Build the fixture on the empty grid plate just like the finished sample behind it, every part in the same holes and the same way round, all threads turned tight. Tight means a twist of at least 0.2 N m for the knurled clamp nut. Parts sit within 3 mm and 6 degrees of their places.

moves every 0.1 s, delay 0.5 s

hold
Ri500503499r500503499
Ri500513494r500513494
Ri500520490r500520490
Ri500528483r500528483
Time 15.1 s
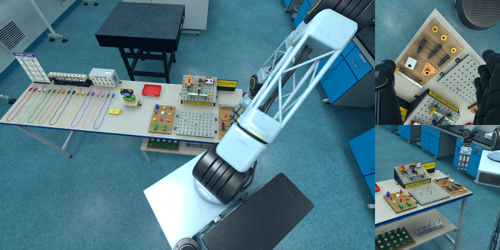C558 R588718407500600500417500445152t500408676i530590678m500590678r470590678e585543358

Ri500522485r500522485
Ri500512491r500512491
Ri500506494r500506494
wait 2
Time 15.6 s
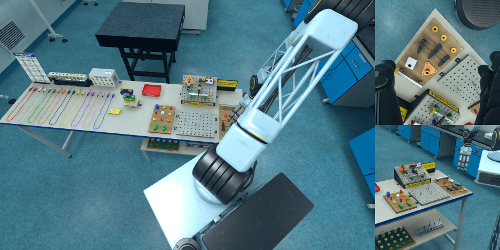C558 R588718407500600500417500445152t500407676i530615665m500590678r470615665e585543358

R499492500t500504500m500497500
R497479500t500507500m500493500
R491465500t500510500m500490500
R482456501t500510499m500490499
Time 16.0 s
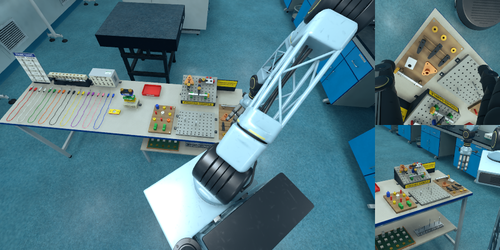C558 R588718407500600500417500445152t500407676i530621661m500590678r470621661e585543358

R469456503500501500500t500510499m500490499
R456461504500502500500t500508500m500490500
R445471505499505501500t500507500m500489500
R439480505499507501500t500506500m500489500
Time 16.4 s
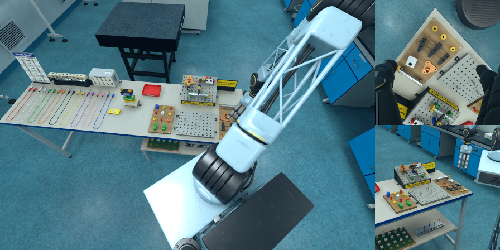C558 R586710407500600500417500445146t500414676i530619662m500583679r470619662e583538354

R437489506499508501500t500507500m500489500
R436495506500509501500t500507500m500489500
R436498506500510501500t500508500m500489500
R436500505499510501500t500508500m500495500
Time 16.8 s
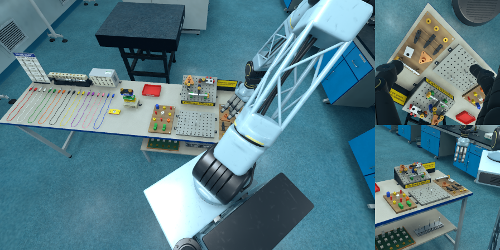C558 R570694409500600500415500448122t500425676i530619662m500570678r470619662e571526348

R436500506499511502500t500509500m500496500
R435500506500511502500t500509499
R436500506500511501500t500505500m500499500
R436500505500511501500i500504496m500489499r500504496
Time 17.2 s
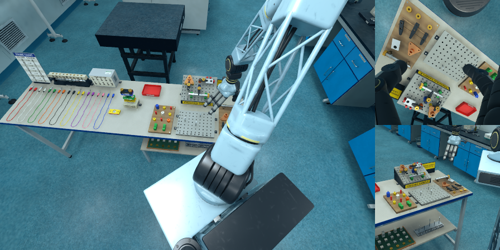C558 R545691411499600500409499459101t500432676i530619662m500557678r470619662e555522353

R435500505500512501500t500499500i500506495m500499500r500506495
R436500505500512502500t500502500
R436500505500511502500t500504500
R436499506500510502500
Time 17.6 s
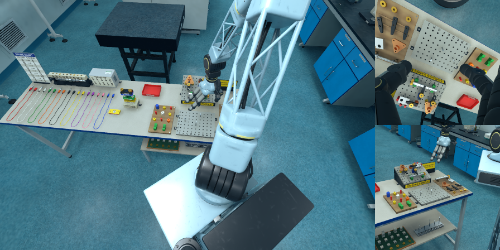C558 R515692414498600499403498476089t500441676i530619662m500553678r470619662e539522358

R435499506500510501500t500503500
R436500506500510501500
R438500505500508501500
R442500504501507501500
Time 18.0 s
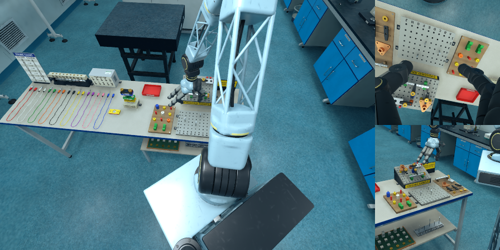C558 R489692416496600500400496492086t500443676i530624657m500552678r470624657e523523362

R450499504501505501500
R459500503500504501500
R473500503500502501500
R488500501
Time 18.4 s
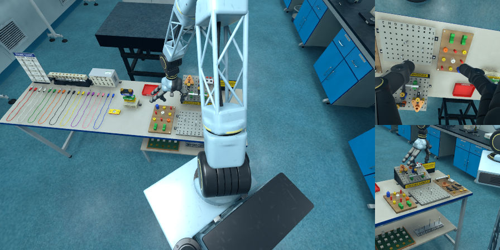C558 R464691418496600500400496505084t500444676i530625657m500552678r470625657e508526365

hold
hold
hold
hold
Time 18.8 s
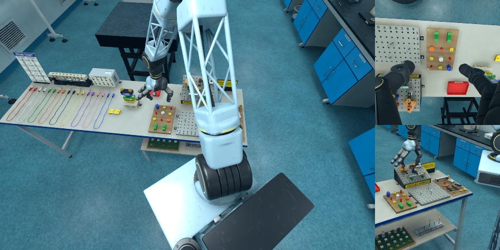C558 R449692419495600500401495511084t500445676i530625657m500552678r470625657e497529365

R500502500
R500507500e499507500
R500512500e500513499
R500517500e500518499
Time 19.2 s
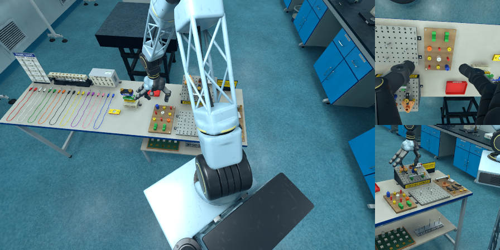C558 R449691419495600500401495510084t500445676i530625657m500552678r470625657e497529366

R500520500e500520500
R500525500e499523502
R500528500e498525503
R500525500e499523501
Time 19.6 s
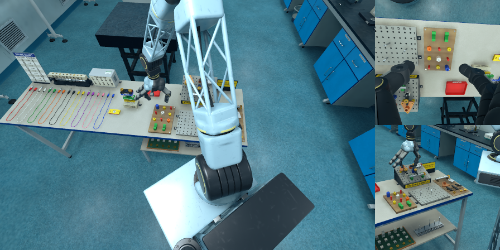C558 R449692419495600500401495510084t500445676i530625657m500552678r470625657e497529366

R500522500e500522500
R501520500e501521499
R501522500e500522500
R500521500e500521499
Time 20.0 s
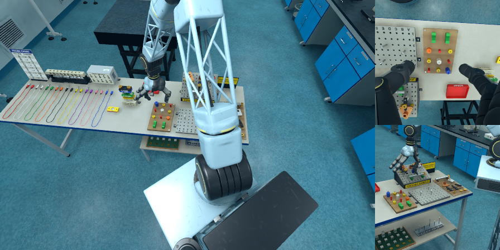C558 R449694419495600500401495510084t500445676i530625657m500552678r470625657e496529366

R500522500e500522500
R500521500e500521499
R500522499e500522500
R500521500e500521500
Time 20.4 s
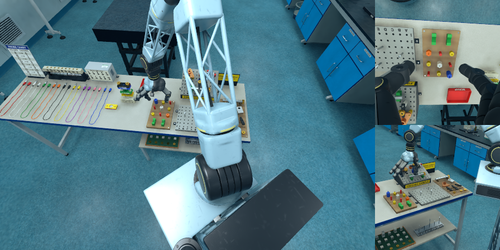C558 R449693419495600500401495510084t500445676i530625657m500552678r470625657e496530367

R500521500e500521500
R500520500e501521499
R500522500e501522499
R500523500e500523500
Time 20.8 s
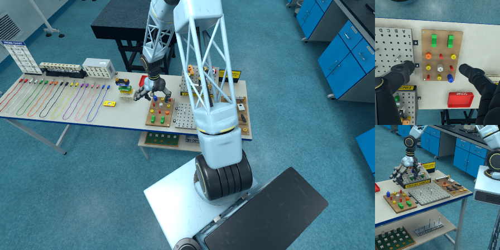C558 R449693419495600500401495510084t500445676i530625657m500552678r470625657e496529366

R500523500e500523500
R500522500e500522500
R500521500e500522500
R500522500e500522500
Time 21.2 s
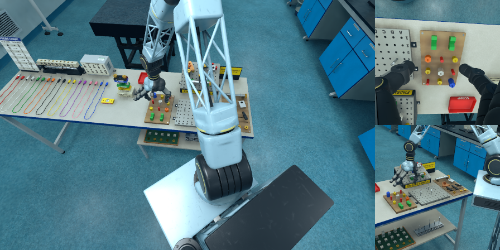C558 R449693419495600501401495510084t500445676i530625657m500552678r470625657e496529366

R500523500e500523500
R500523499e500523500
R500522499e500522499
R500521500e500522499
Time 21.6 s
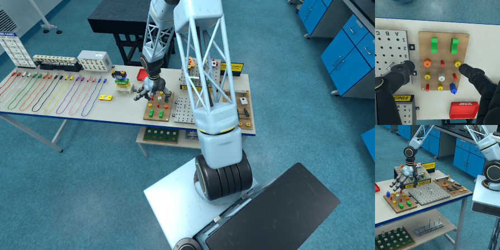C558 R449693419495600500401495510084t500445676i530625657m500552678r470625657e496530366

R500520500e501521498
R500516500e502519497
R501511500e502514497
R500506500e501507499
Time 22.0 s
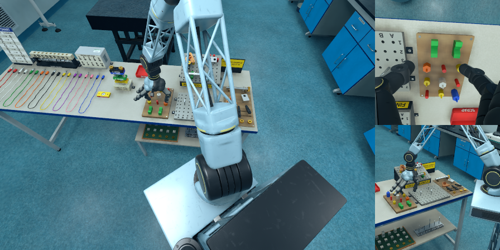C558 R449693419495600500401495510084t500445676i530625657m500552678r470625657e496530366

hold
hold
hold
hold
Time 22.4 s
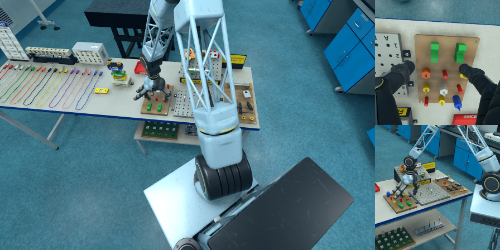C558 R449691419495600500401495510084t500445676i530625657m500552678r470625657e497528365

R501491497t500503500m500496500
R501485493t500507500m500493500
R502501491t500510500m500490500
R502527491500501500500t500512500m500489500
R501540495t500512500m500488500
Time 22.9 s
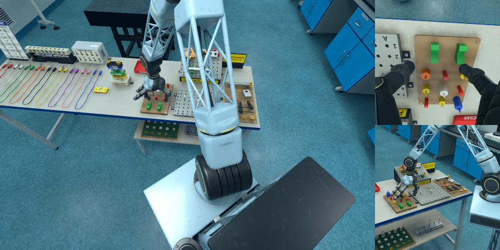C558 R449691419495600500401495510084t500445676i530625657m500552678r470625657e497529365

R500533497t500512500m500488500
R501518499t500511500m500495500
Rt500505500m500495500
Rm500498500
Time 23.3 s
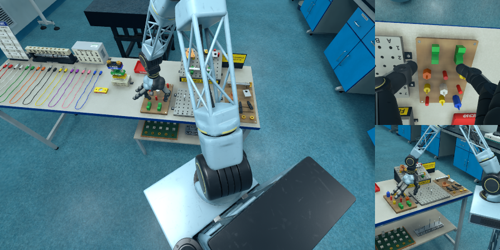C558 R450695416495600500401495511063t500455676i530625657m500541678r470625657e496529365

Rt500504499i500498501m500492499r500498501
Rt500502500i500499500m500499500r500499500
R500503500t500505500i500501499m500497500r500501499
R499509500t500505500m500496500
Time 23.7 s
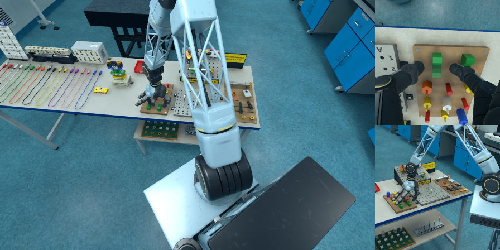C558 R450702415495600500401495511045t500465676i530625657m500533678r470625657e493534369

R499513500t500505500
R499514500t500505500m500496500
R500511499t500505500m500496500
R501508499t500505500m500496500
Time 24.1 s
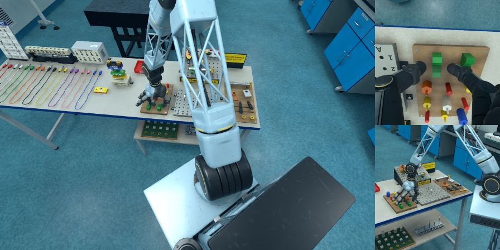C558 R450702415495600501401495511039t500467676i530624657m500529678r470624657e493534369

R501504500t500505500m500496500
Rt500505500m500496500
Rt500505500m500496500
Rt500505500m500496500
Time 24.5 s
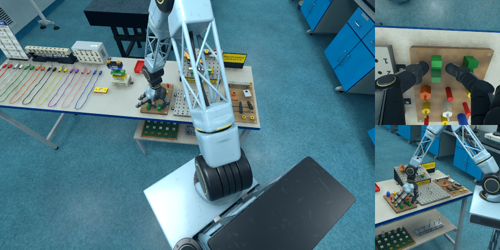C558 R449707415495600500401495511028t500473676i530625656m500524678r470625656e491537372

Rt500500499m500499500
R500501500t500507497i500497503m500490496r500497503
R500500500t500514494i500493506m500480491r500493506
R500498500t500519492i500493506m500472487r500493506
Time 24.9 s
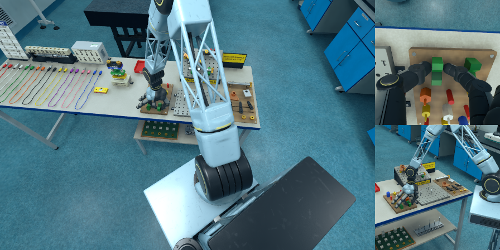C558 R449708415495600501401495511019t500478676i530625656m500520678r470625656e491537373

R500493500i500492506m500474488r500492506
R500487500i500492506m500474488r500492506
R502478500i500492506r500492506
R505469499i500492505r500492505
R514463498i500492505r500492505
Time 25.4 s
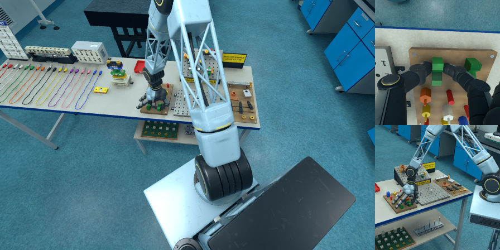C558 R450708415495600501401495511014t500480675i530620661m500518677r470620661e491537373

R528462497i500492505r500492505
R544468496i500492505r500492505
R555478495i500492504r500492504
R561489495
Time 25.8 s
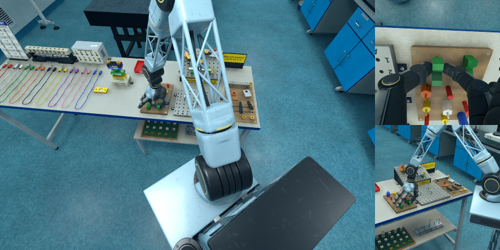C558 R450702415495600501401495511014t500480675i530612667m500517677r470612667e494532368

R563496495
R563499495i500496502r500496502
R562500494
R562501494
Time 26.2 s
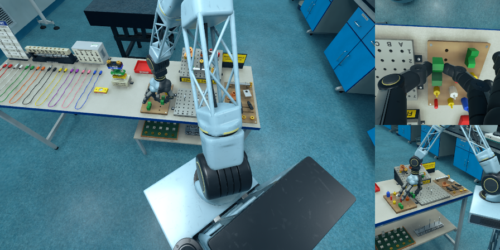C558 R466687414494600501401494511014t500480675i530601674m500517677r470601674e507522359

R562502494
R561507495
R558515495
R548524496
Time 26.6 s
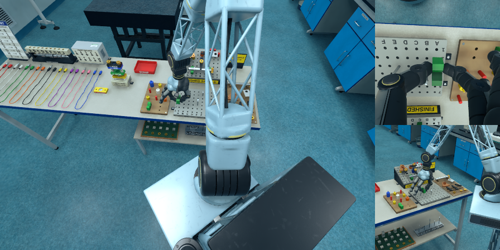C558 R491686412494600501401494511014t500480675i530596676m500517677r470596676e522519356

R534530497
R519531498
R508527499
R503518499500500499500
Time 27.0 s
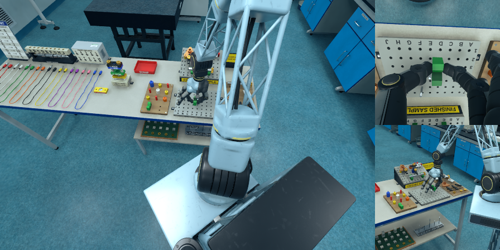C558 R515689410494600501401494511014t500480675i530595677m500517677r470595677e536519355

R500508499
hold
hold
hold
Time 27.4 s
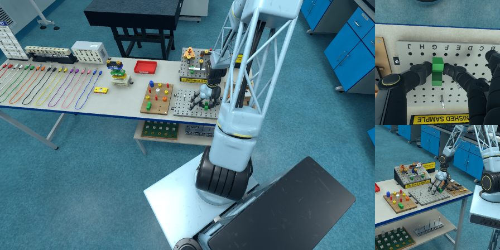C558 R526701408494600501401494511014t500480675i530595677m500517677r470595677e542526362

hold
R500500501501499500500
R500501501502499500500
R500503501
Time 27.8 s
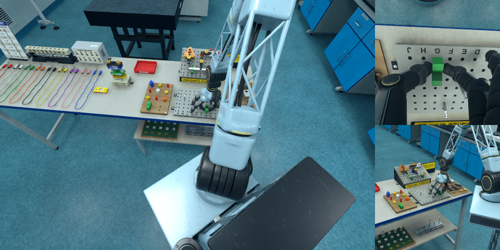C558 R526703408495600500401495511014t500480675i530595677m500517677r470595677e541527364

R499504500
R499504500
R500504500
R500505500
R500505500
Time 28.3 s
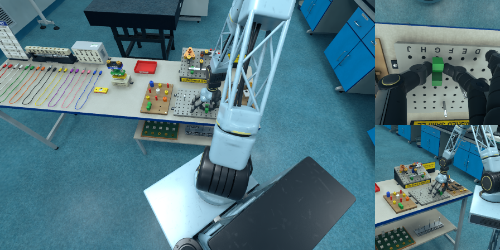C558 R526703409495600502401495510014t500480675i530595677m500517677r470595677e540527365

R500505500
R500504499
hold
R500501500
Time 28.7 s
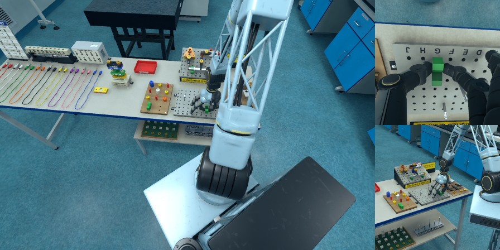C558 R526706409495600502401495510014t500480675i530595677m500517677r470595677e540529366

hold
hold
hold
R500500500t500509497m500486495
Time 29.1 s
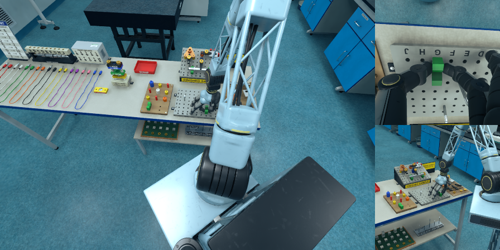C558 R525707409495600502401495510014t500480675i530595677m500517677r470595677e540530368

R500501500t500501500m500499500
Rt500499500m500501500
R500500500
R500499500t500499500
R500497500t500499500m500501500
R500492500t500495500i500502499m500504500r500502499
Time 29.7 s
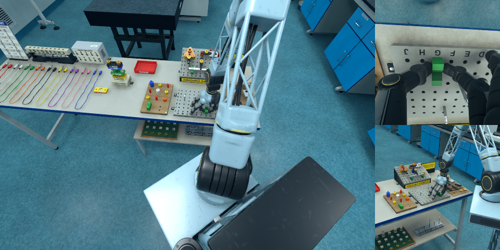C558 R525708409495600502401495510015t500480675i530595677m500518677r470595677e540530368

R499486500t500491500i500516491m500508500r500516491
R496478500t500493500i500519489r500519489
R490471503i500519488r500519488
R476469508i500515489r500515489
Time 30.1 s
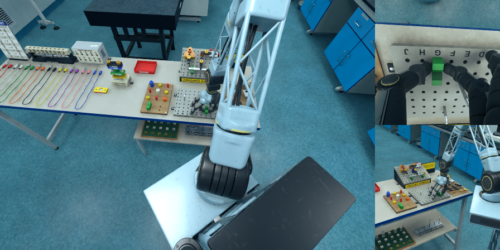C558 R525707409495600502401495510019t500478676i530595677m500520678r470595677e540530368

R461473513i500512491r500512491
R448482517
R442491519i500504496r500504496
R440497520
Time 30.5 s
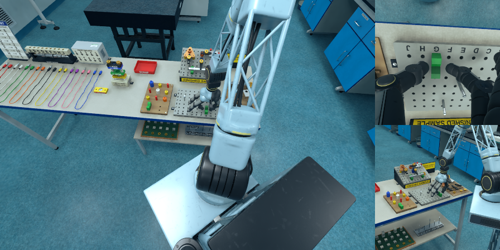C558 R523697410495600503401495510034t500471676i530614665m500527678r470614665e539524361

R439499520i500501499r500501499
R439500520i500503497r500503497
R440500520i500503497r500503497
R440500520499500501500i500505496r500505496
